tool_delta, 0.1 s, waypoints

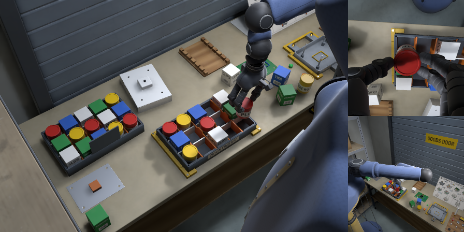R 265 1107 918, 0 100 0, -82 0 -58, 46, tips 0 -35 176, 15 34 178, -15 34 178. Base. Camera 1268, 0 79 61, 100 0 0

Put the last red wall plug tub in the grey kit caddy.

R508500504500501500485t500509498i500494498m500493499
